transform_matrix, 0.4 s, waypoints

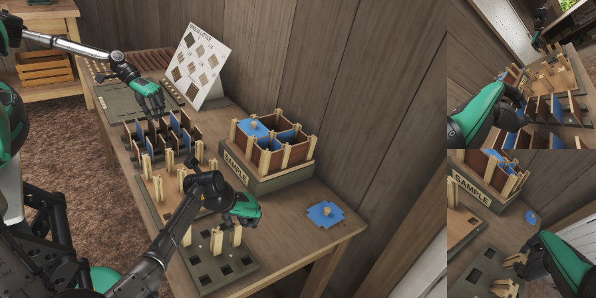R 488 -252 96, 0 -1 -100, 100 1 0, 5, tips 15 32 124, 16 60 125, 6 44 71, -10 40 63, -21 39 56. L 447 244 139, 16 -31 -94, -46 82 -35, 18, tips 15 -30 124, 24 -63 125, 6 -64 125, -10 -40 66, -21 -39 60. Base. Camera 190 -638 703, 42 67 -61, 87 -48 6
right matrix: -0.009 1.000 0.002 0.488 1.000 0.009 -0.012 -0.252 -0.012 0.002 -1.000 0.096; gripper: 0.005; thumb: 0.015 0.032 0.124; index: 0.016 0.060 0.125; middle: 0.006 0.044 0.071; ring: -0.010 0.040 0.063; little: -0.021 0.039 0.056
left matrix: -0.874 -0.458 0.162 0.447 -0.486 0.818 -0.308 0.244 0.008 -0.348 -0.938 0.139; gripper: 0.018; thumb: 0.015 -0.030 0.124; index: 0.024 -0.063 0.125; middle: 0.006 -0.064 0.125; ring: -0.010 -0.040 0.066; little: -0.021 -0.039 0.060
base: 0.000 0.000 0.000

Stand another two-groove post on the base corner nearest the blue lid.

right matrix: -0.013 1.000 0.003 0.489 1.000 0.013 -0.016 -0.247 -0.016 0.003 -1.000 0.114; gripper: 0.000; thumb: 0.020 0.072 0.103; index: 0.024 0.021 0.102; middle: 0.006 0.044 0.067; ring: -0.010 0.040 0.059; little: -0.021 0.040 0.053
left gripper: 0.019; index: 0.024 -0.064 0.126; little: -0.022 -0.039 0.060
